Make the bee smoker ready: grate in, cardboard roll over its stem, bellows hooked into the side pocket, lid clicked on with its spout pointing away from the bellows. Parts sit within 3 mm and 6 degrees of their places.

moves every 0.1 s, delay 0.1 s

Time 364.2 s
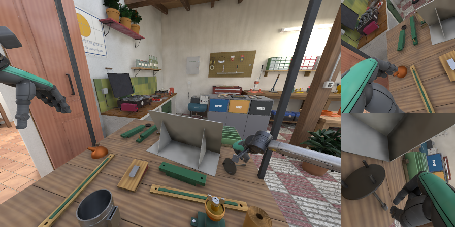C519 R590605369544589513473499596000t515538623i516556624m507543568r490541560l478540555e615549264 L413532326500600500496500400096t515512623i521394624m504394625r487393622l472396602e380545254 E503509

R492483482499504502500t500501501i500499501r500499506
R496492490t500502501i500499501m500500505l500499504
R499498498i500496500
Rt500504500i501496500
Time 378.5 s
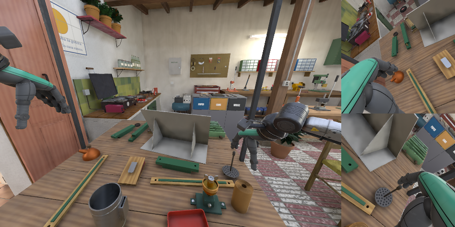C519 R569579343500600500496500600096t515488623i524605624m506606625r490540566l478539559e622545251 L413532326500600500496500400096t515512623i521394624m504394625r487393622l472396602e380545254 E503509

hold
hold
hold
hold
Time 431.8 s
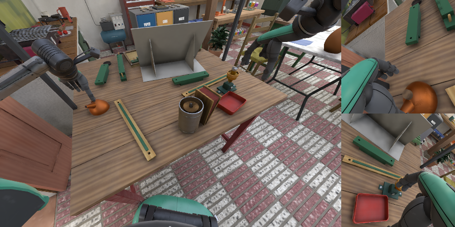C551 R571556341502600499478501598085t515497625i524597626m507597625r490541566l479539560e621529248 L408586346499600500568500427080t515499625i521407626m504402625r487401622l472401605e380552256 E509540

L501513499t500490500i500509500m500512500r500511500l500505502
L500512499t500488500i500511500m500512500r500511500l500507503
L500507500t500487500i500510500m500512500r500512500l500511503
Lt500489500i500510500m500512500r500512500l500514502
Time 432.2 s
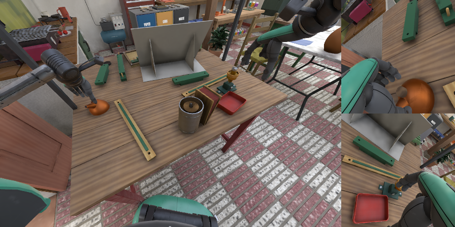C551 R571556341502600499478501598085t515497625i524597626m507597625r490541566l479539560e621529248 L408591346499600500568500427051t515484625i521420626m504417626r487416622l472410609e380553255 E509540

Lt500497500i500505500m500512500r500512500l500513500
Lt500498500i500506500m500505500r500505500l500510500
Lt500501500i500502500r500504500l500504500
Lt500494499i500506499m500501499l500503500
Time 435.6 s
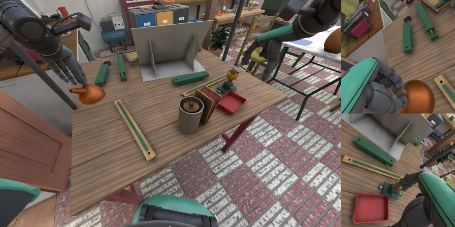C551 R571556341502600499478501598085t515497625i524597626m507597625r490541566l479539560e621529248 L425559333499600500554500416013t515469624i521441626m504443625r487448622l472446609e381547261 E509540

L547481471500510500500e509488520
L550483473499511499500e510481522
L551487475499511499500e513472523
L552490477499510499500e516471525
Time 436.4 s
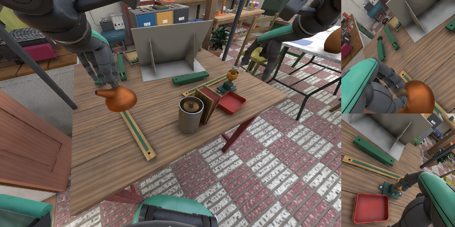C551 R571556341502600499478501598085t515497625i524597626m507597625r490541566l479539560e621529248 L467548313499600500527500404013t515470624i521441626m504443625r487448622l472446609e396528282 E509540

L557501494499510499500e536468523
L558503498500510499500e537465517
L557505503500510499500e540467514
L556507507500510499500e540480515
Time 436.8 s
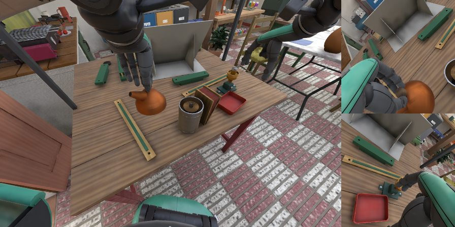C551 R571556341502600499478501598085t515497625i524597626m507597625r490541566l479539560e621529248 L491549311499600500512500401013t515470624i521441626m504443625r487448622l472446609e412513291 E509540

L553507511500510499500e540493516
L549509513500510499500e539501515
L538508513500508499500e528502510
L526506510501505499500
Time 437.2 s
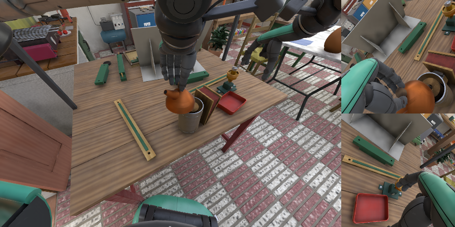C551 R571557341502600499478501598085t515497625i524597626m507597625r490541566l479539560e621529248 L512553316498600499498499400013t515470624i521441626m504443625r487448622l472446609e428512297 E509540

L513504505501503499500
L504500502
hold
hold
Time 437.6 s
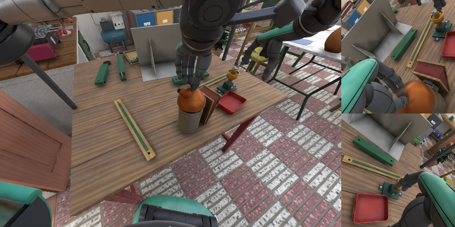C551 R571556341502600499478501598085t515497625i524597626m507597625r490541566l479539560e621529248 L517554318499600500495500400013t515470624i521441626m504443625r487448622l472446609e430512297 E509540

hold
L500502500502499499500
L500504500503498499500
L500505500504497500500
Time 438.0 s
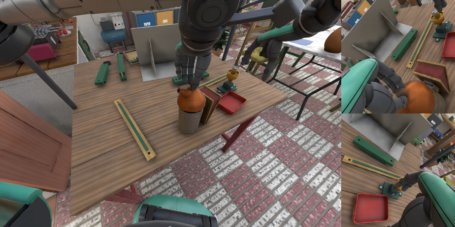C551 R571556341502600499478501598085t515497625i524597626m507597625r490541566l479539560e621529248 L517554318500600502495502400013t515470624i521441626m504443625r487448622l472446609e430512297 E509540

L501504500504497500500
L501505500t503484495i499513495m500504498
L500505500
L500505499
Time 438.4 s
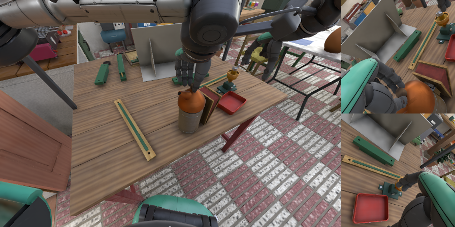C551 R571556341502600499478501598085t515497625i524597626m507597625r490541566l479539560e621529248 L517557318500600506499506400013t515470624i521442626m504443625r487448622l472446609e431513298 E509540

L500505499
L500505499
L500505500
L499505500
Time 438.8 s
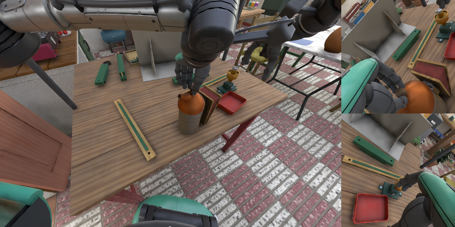C551 R571556341502600499478501598085t515497625i524597626m507597625r490541566l479539560e621529248 L517559318500600506499506400013t515470624i521442626m504443625r487448622l472446609e431514298 E509540

L499505500
L500505500
L500505500
L500499500
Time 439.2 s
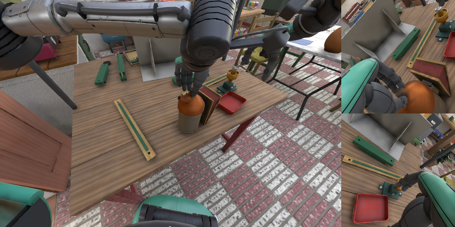C551 R571556341502600500478501598085t515497625i524597626m507597625r490541566l479539560e621529248 L517560318500600506499506400012t515469624i521442626m504443625r487448622l472446609e431515299 E509540

L500499500500500500500
hold
hold
hold
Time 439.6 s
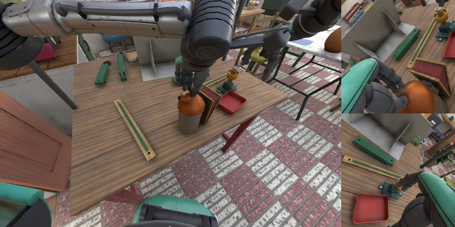C551 R571556341502600499478501598085t515497625i524597626m507597625r490541566l479539560e621529248 L517560318500600506499506400012t515469624i521442626m503443625r487448622l472446609e431515299 E509540

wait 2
L500502500
L500505500
L500508500
L499511500
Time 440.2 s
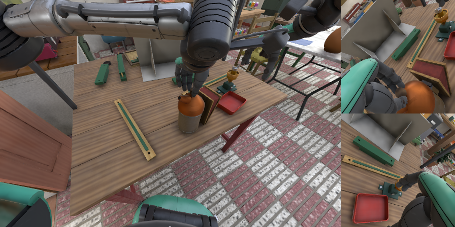C551 R571556341502600500478501598085t515497625i524597626m507597625r490541566l479539560e621529248 L517561319501600507499507400012t515469624i521442626m503443625r487448622l472446609e431515299 E509540

L499513500
L499513500t502485496i499514495m501502500
L499513500
L500510500t500484496m501504499l501501500
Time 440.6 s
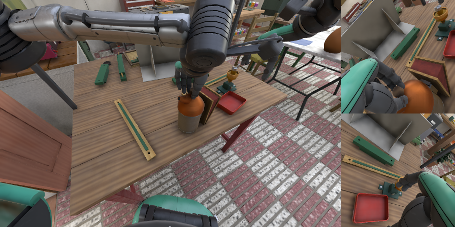C551 R571556341502600499478501598085t515497625i524597626m507597625r490541566l479539560e621529248 L517563319500600507499507400011t516469624i521444625m504444624r487448622l472446609e431516299 E509540

L500510500
Lt500482495i499509497m500505499
hold
hold
L500502501t500490497i500505498m501503499
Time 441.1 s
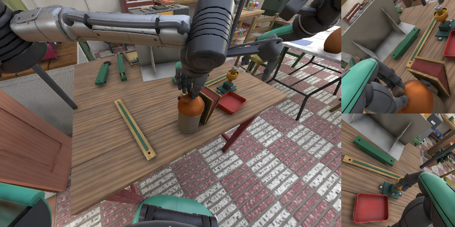C551 R571556341502600500478501598085t515497625i524597626m507597625r490541566l479539560e621529249 L517563319500600507499507400011t516469624i521443626m503443624r487448622l473447609e431516300 E509540

L500504500t500499500i500501500m501500500
L500503500t500501500i500499500m500499500r500499500l500499500
Lt500501500i500498500m500498500r500498500l500498500
L500501500t500502500i500498500m500497501r500497500l500497500
L500500500t500503500i500497500m500496501r500497500l500496500
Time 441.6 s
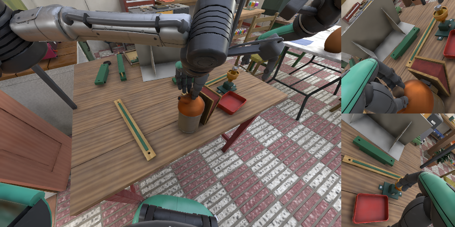C551 R571556341502600499478501598085t515497625i524597626m507597625r490541566l479539560e621529248 L517563318500600506499506400014t516471624i521441626m504442624r487447622l473445609e431516299 E509540

L500497500t500508500i500490500m500490501r501493499l500489500
L500493500t499514499i500486499m500487500r500481500l500482500
L500486500t499516500i500483500m500487500r500478500l500483501
L499479499t499516500i500483500m500485500r500477500l500479500
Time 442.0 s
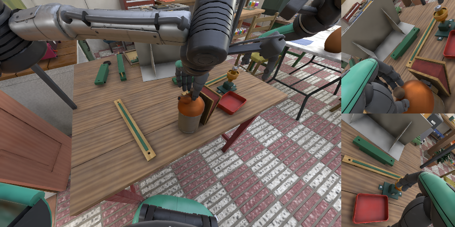C551 R571556341502600499478501598085t515497625i524597626m507597625r490541566l479539560e621529248 L517561318500600506499506400037t515482624i521429625m504430625r488433622l473430610e431515299 E509540

L493472494t500515500i500483500m500483501r500485500l500483499
L486469488t500516500i500483500m500481501r500482500l500485496
L479471481t500510500m500486500r500486500l500489496e482486490
L475476478t500504500e479486488
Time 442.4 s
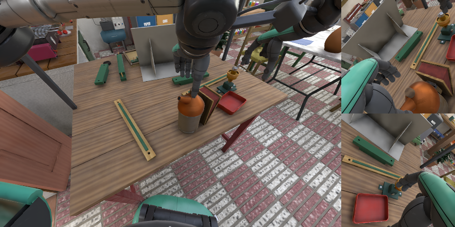C551 R571556341502600499478501598085t515497625i524597626m507597625r490541566l479539560e621529248 L513550315500600506499506400080t515502624i521406626m504408626r487408622l473408608e427511296 E509540

L478482481e481487488
L485488486e486486488
L493493493e493488491
Le498496497
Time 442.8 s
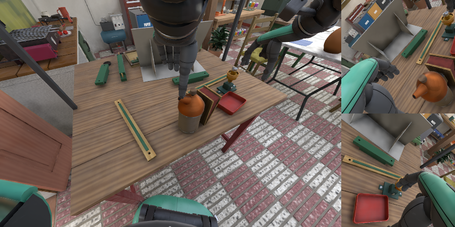C551 R571556341502600499478501598085t515497625i524597626m507597625r490541566l479539560e621529248 L505543308500600507499507400085t515504624i521404626m504404625r488403622l472402606e420505291 E509540

hold
hold
L499500500
hold
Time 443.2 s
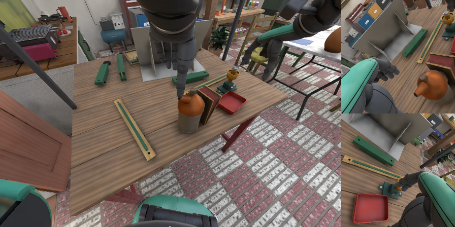C551 R571556341502600499478501598085t515497625i524597626m507597625r490541566l479539560e621529248 L505543308500600506499506400085t515504624i521404626m504404625r488402622l472402606e420505291 E509540

hold
hold
hold
hold
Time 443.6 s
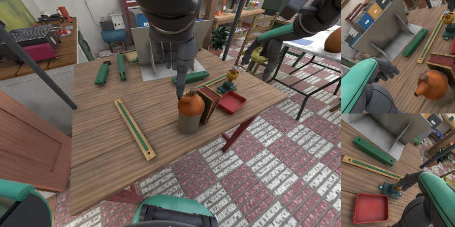C551 R571556341502600499478501598085t515497625i524597626m507597625r490541566l479539560e621529248 L505543308500600506499506400085t515504624i521404626m504404625r488402622l472402606e420505291 E509540

hold
hold
hold
hold
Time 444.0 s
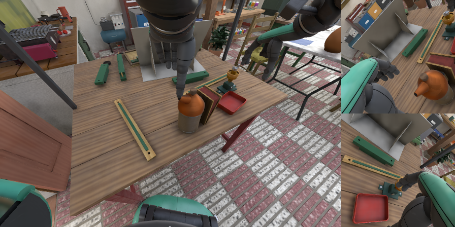C551 R571556341502600499478501598085t515497625i524597626m507597625r490541566l479539560e621529248 L505543308500600506499506400085t515504624i521404626m504404625r488402622l472402606e420505291 E509540

done
